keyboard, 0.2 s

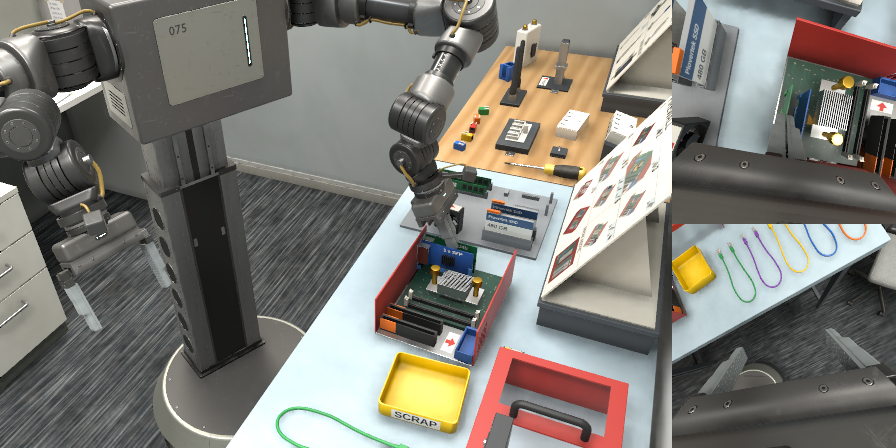R -326 622 693, 35 88 -31, -66 0 -75, 110. L 210 780 1019, 39 90 -20, -46 0 -89, 0. Base. Camera 857, -2 58 81, 100 3 0

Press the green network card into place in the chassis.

L> a2 r11 w1
